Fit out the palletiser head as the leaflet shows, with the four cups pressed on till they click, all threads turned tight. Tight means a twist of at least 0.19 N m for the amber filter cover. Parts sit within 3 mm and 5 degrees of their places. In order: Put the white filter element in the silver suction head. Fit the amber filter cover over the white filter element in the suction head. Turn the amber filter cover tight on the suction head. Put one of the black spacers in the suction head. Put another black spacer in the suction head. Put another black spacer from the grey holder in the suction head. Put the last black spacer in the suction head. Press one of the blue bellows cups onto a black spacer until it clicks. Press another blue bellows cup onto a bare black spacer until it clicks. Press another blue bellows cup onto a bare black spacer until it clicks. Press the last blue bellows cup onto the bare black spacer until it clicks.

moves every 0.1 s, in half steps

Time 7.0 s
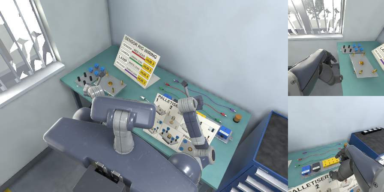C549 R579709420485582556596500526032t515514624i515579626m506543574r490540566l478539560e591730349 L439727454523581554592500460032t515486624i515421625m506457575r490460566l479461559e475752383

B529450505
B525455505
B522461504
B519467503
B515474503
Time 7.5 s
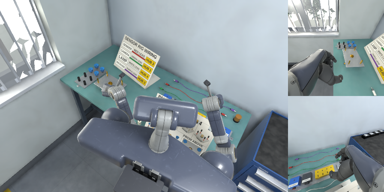C549 R605709423484582556596500528032t515514624i515579626m506543574r490540566l478539560e617730352 L464727454522581554592500462032t515486624i515421625m506457575r490460566l479461559e501752384

B510482502
B505490501
hold
hold
hold
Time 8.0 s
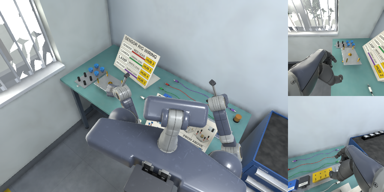C549 R610709423484582556596500528032t515514624i515579626m506543574r490540566l478539560e623730352 L468727454522581554593500462032t515486624i515421625m506457575r490460566l479461559e506752384

hold
hold
hold
hold
hold
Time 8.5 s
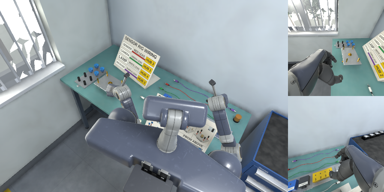C549 R610709424484582555596500528032t515514624i515579626m506543574r490540566l478539560e623730352 L469727454522581554593500462032t515486624i515421625m506457575r490460566l479461559e506752384

hold
hold
R520504503507504505500
R544514504512510512500
R572534494514518514500
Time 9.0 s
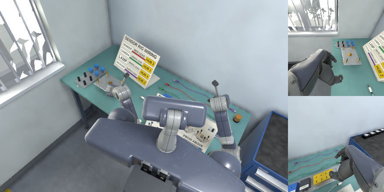C549 R614711425483578560597503525032t515514624i515579626m506543574r490540566l478539560e623733349 L468727454522581554593500462032t515486624i515421625m506457575r490460566l479461559e506752384

R592554476512524512500
R597572455505526507500e482560415
R593582442498528502500e475554416
R586584435490528497500e466548425
R578582434487524494500e463540434
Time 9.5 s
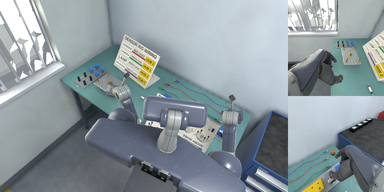C549 R641730413494576564600507501032t515514624i515579626m506543575r490540566l478539560e617748327 L469727454522581554593500462032t515486624i515421625m506457575r490460566l479461559e506752384

R567570443489522492500
R555554455491518493500
R539536469493512493500
R523522479495508495500
R510508487
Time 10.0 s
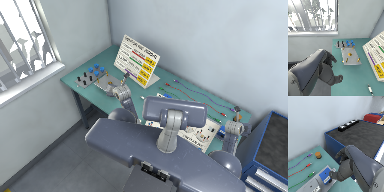C549 R655744402508581558599501486032t515514624i515579626m506543575r490540566l478539560e609754318 L469727454522581554593500462032t515486624i515421625m506457575r490460566l479461559e506752384

hold
hold
R498498500
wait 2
R507500505t500494500i500506499 L508504489500504500500t500497500i500502500
R520502515500496500500 L517510478500508500500t501489499i501510499m500500498r500500498l500500499
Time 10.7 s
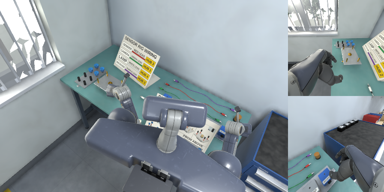C549 R656745402508581558599500486033t515514624i515580626m506543575r490540566l478539560e609754318 L469727453523581554592500461032t515485624i515421625m506457575r490460566l479461559e506753382

R536504529502492500500t500495500i500505500 L531522466500516502500t500496500i500504500m500500499r500500499l500500501
R553508542502488498500 L542534457498526502500t500488499i501511499m500500498r500500498l500500499
R563516553502484498500e545474512 L545544456498532502500t499505501i499496501m500500501r500500501l500500501
R570520562504480501500 L544550458498536502500
R570526564504478501500 L543554464498536502500
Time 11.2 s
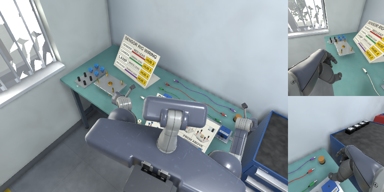C549 R671748415500581559600501499041t515509624i515585626m506543575r490540566l478539560e619748322 L481737443533582546580501440024t515480624i515425626m506457574r490460566l479461559e491760359

R566534566504476499500 L541554469498536502500t500503500i500498500
R560544565504476499500 L536556475498538502500
R554552562506478499500 L533562478496538501500
R541558556506480499500 L533566482496538501500
R528560546504484499500e518474527 L532570488498536502500
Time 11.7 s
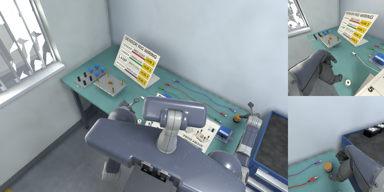C549 R686761433487578561598501521041t515509624i515585626m506543575r490540566l478539560e628739329 L492754436545585529554500416028t515483624i515423626m506457574r490460566l479461560e468755334

R514556532502488498500 L527572492500534502500
R503546521502494498500 L525572495500532502500
R496534512 L518566499500524502500
R497520506500498500500 L514556502500518500500
R497510504 L510538501500510500500
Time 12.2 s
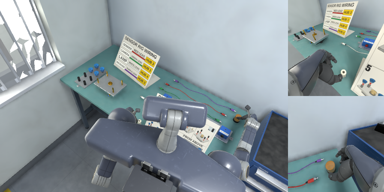C549 R687773439483578561596500527041t515509624i515585626m506543575r490540566l478539560e629737334 L499773434549586515530500404028t515483624i515423626m506457574r490460566l479461560e459750328

L506524501
R498498498 L502512498500500500500
hold
hold
hold
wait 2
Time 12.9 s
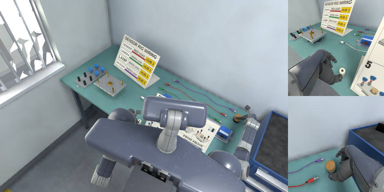C549 R687773439483578561596500527041t515509624i515585626m506543575r490540566l478539560e629737334 L500776434549586515528500404028t515483624i515423626m506457574r490460566l479461560e459750328

R499510508 L506512501e495502507
R500524516t500504500i499496500 L512528502t500495500i500505500e497502508
R499536522 L516540502i500504500e503502506
R499542524t500506500i500496500 L518544502500500500500t501490499i501509499m500500497r500500498l500500498e505504505
R498534518t500505500i500495500 L514536502t500496500i500506500m500499500r500500501l501500500e505504507
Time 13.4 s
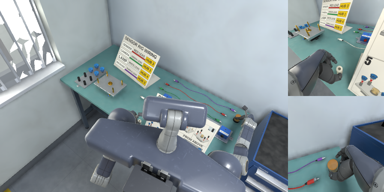C549 R688781444483578560596500527035t515513624i515582626m506543575r490540566l478539560e628734340 L504784435549586514528500404021t515478624i515428625m506457574r490460566l479461559e458750329

R497520508i500495500 L506522501500500500500t500496500m500500501r500500501
R498506502t500503500i500495500 L500510498t499498500i499503500m500500502r500500501l500500501
Rt500503500i500494500 Lt500497500i500505500
Rt500504500i500494500 Lt500496500i500505500
R498498498500500498500i500494500 Li500505500
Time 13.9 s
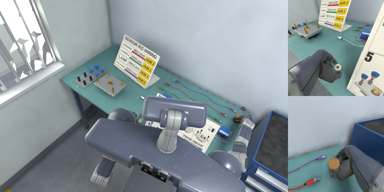C549 R687784445483578561596500527026t515518624i515574626m506543574r490540566l478539560e628734342 L505787435549586514528500404012t515473624i515435626m506457574r490460566l478461560e459750329

Rt500504500i500497500 Lt500496500i500506500
Rt501506499i501492498m500500499r500500499l501500499 Lt500496499i500505498
Rt501513498i502485497m500500497r500500497l501500497 Lt501489497i502512496m500500497r500500497l501500498
Rt502520495i503479494 Lt502481494i503518493
R498496498t501520496i502481495m500500497r500500497 L500496500t502480494m500500497r500500497l501499497
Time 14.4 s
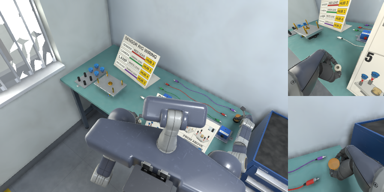C549 R687784445483578561596499527023t515519624i516571625m506543572r490540564l479539558e628734342 L505787435549586514528500404009t515471624i516438625m506456572r490460564l479461558e459750329

R498482498t501521496i502480495m500500497r500500497l501501497 L498484500i503519494m500500497r500500497l501500497
R498462498500502500500m500500497 L498466500500498500500m500500497r500500497
R498434498500508500500t502521495m500500497r500500497 L498438500500488498500t501481494i503519493m500500497r500500497l500500498
R499406496500514500500m500500497r500500497l500500498 L499412506502476498500m500500497r500500497l500500498
R502384488498520500500e515486494 L499394520503464496500
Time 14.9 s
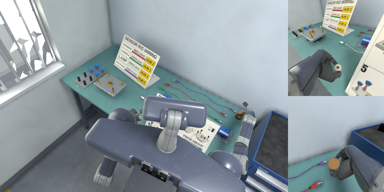C549 R688770445487578562598499522023t515520624i515571625m506543568r490540560l479540554e629734339 L505774437548585520537500407009t515471624i515439625m506456568r490460560l479461555e463752330

R504374482496524501500m500500497r500501497l500500498e520476501 L499388534503456494500m500500497r500499497l500499498
R507372479496528501500e521470511 L499396548505456495500
R510374473496530501500m500500497l500501498e522466515 L498412558503458494500t502480493i503518493m500500497l500499498
R513374463496530499500e524458517 L498434558503468496500
R517378454496530499500m500501498r500501499e526452516 L499454550502478498500m500499498r499499499l500499499
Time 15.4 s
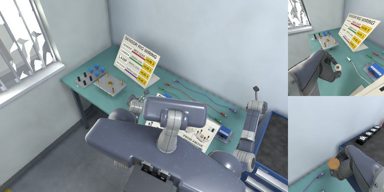C549 R691736438503580560600500495022t515520624i515572625m506544564r490541557l478541552e634727341 L504749451541582539569500428009t515471624i515438625m506456564r490459557l479459552e486761355

R518388446496528501500 L497470536502486498500
R520402444496522501500 L497484522500492498500
R519422448498516500500m500501500r499501499l500501500 L499494510t501481494m500500499r500498499l500499499
R518442456498512500500 L497496504
R513464467498508502500
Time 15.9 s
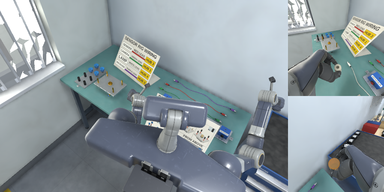C549 R697712424515581557597500475023t515520624i515572625m506545563r490542556l478542551e640717342 L504744457539582543574500433009t515471624i515438625m506455563r490457556l478458551e493760363

R507478479
R502488488500502500500
hold
L498500498
hold
hold
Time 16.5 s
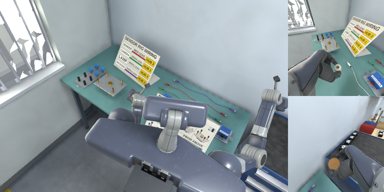C549 R699710422515581556596500473023t515520624i515572625m506545563r489542556l478542551e641716341 L504744457539582543574500433009t515471624i515438625m506455563r490457556l478458551e493760363

hold
B500501500
B500506500
B501512499
B501519499
B501526499
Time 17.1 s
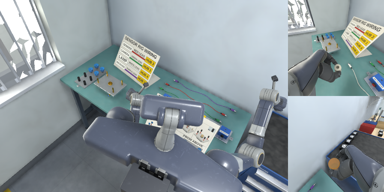C549 R695710423515581556596501473023t515520624i515572625m506545563r489542556l478542551e637716343 L501744459539582543574500432009t515471624i515438625m506455563r490457556l478458551e489760365

B501532499
B502537499
B502542499
B502547498
L498500500 B502552498
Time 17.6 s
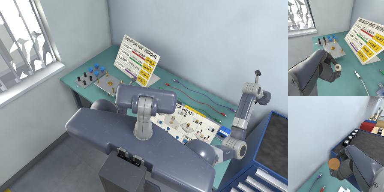C549 R677710433516581556596500473023t515520624i515572625m506545563r489542556l478542551e618716353 L482744470539582542573500432009t515471624i515438625m506455563r490457556l478458551e471760376

Rt501520495r500501500 B503556498
B503560498
B503563498
B503566498
B503568497
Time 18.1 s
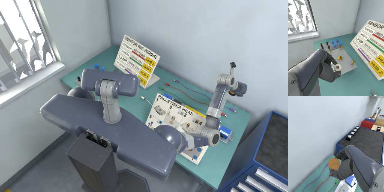C549 R648710449516581556596500472023t515520624i515572625m506545563r490543556l478542551e588716369 L453745487540582542573500432009t515471624i515438625m506455563r490457556l478458551e441760393

B503570497
B503571497
B503572498
B504572498
B504571497
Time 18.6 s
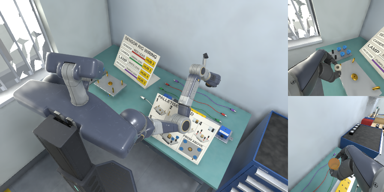C549 R614710466517581556596500471023t515520624i515572625m506545563r490543556l478542551e554716387 L420744506540582542572500431009t515471624i515438625m506455563r490457556l478458551e408760413

B503569497
B503567498
B503565498
B503562497
B502558498
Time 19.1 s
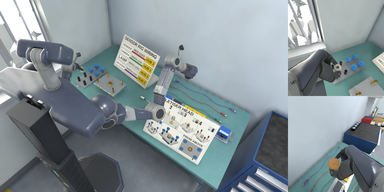C549 R583709483517581556595500470023t515520624i515572625m506545563r490543556l478542551e523716405 L390745526541582541571500430009t515471624i515438625m506455563r490457556l478458551e376760432

B502554498
B502550498
B502545498
B502540499
B502534499
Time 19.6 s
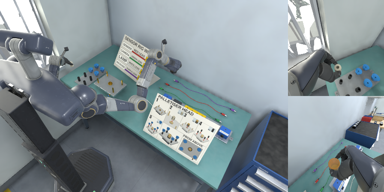C549 R561709496518581555595500469023t515520624i515572625m506545563r490543556l478542551e500716418 L368745539541582541571500430009t515471624i515438625m506455563r490457556l478458551e354760446

B502528499
B501522499
B500516499
B500510500
hold
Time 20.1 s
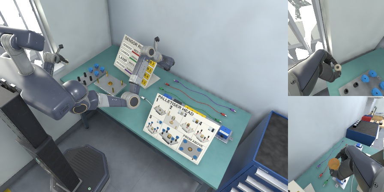C549 R551709501518581555595500469023t515520624i515572625m506545563r490543556l478542551e490716423 L358745545541582541571500429009t515471624i515438625m506455563r490457556l478458551e344760452

R503500496
hold
hold
hold
hold
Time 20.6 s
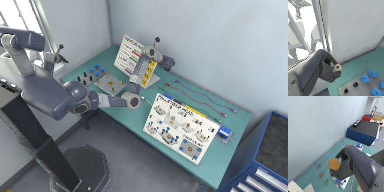C549 R552710501518581555595500469023t515520624i515572625m506545563r490543556l478542551e490715423 L359745545541582541571500429009t515471624i515438625m506455563r490457556l478458551e344760452

L509500495500502500500
L525498491500504500500
L545498484500508500500
L564500479500512502500
L580500475500516502500
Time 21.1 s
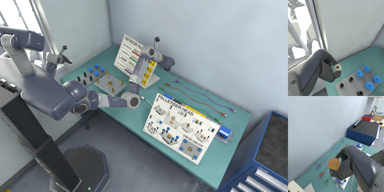C549 R552710501518581555595500469023t515520624i515572625m506545563r490543556l478542551e490715424 L369745542543582538567500425009t515471624i515438625m506455563r490457556l478458551e344760451

L589500472498520502500
L593502473498524502500
L595504473500526502500
L595504471500528502500
L593504471498528502500
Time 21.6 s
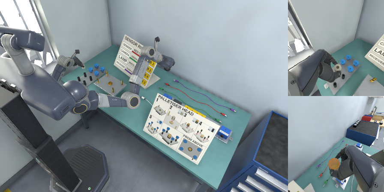C549 R552710501518581555595500469023t515520624i515572625m506545563r490543556l478542551e490715424 L395746534548583527548501412009t515471624i515438625m506455563r490457556l478458551e348759453

L591506472498528502500
L593510473498528500500
L593512473500526500500
L591514472500526502500
L591518472498526502500
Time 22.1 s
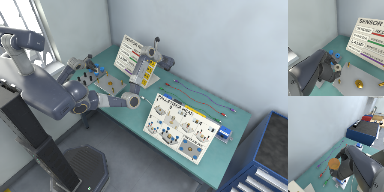C549 R552710501518581555595500469023t515520624i515572625m506545563r490543556l478542551e490716423 L422749526551585513524500403009t515471624i515438625m506455563r490457556l478458551e355757456

L589524472498524502500
L580530475500520500500
L568534479500516500500
L547538484500512500500
L527538492500510500500
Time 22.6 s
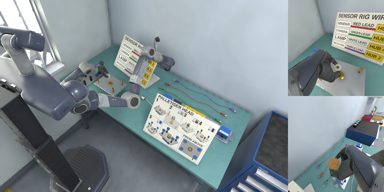C549 R552710501518581556595500469023t515520624i515572625m506545563r490543556l478542551e490716423 L443758520551586503507500400009t515471624i515438625m506455563r490457556l478458551e360756457

L511532495
L500520498
L496510497
hold
hold
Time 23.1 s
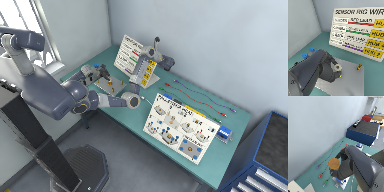C549 R552710501518581556595500469023t515520624i515572625m506545563r490543556l478542551e490716423 L445763519551586502504500400009t515471624i515438625m506455563r490457556l478458551e359756456

L498498500
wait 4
L496498499
L496496501
hold
L496498499
hold
hold
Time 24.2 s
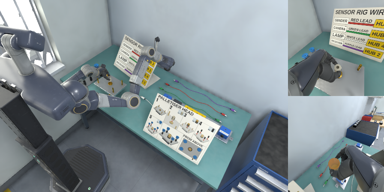C549 R552710501518581556595500469023t515520624i515572625m506545563r490543556l478542551e490716423 L445763520551586502504499400009t515471624i515438625m506455563r490457556l478458551e359756456

L498500500
L498504500
L496508499
L496510499
L496508499
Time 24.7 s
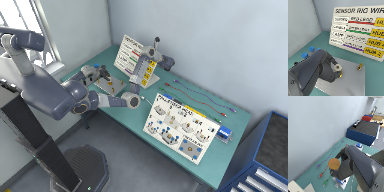C549 R552710501518581556595500469023t515520624i515572625m506545563r490543556l478542551e490716423 L445765520551586502504500400009t515471624i515438625m506455563r490457556l478458551e358756456

L498508500
L498510500
L498510500
L496510499
L496506497
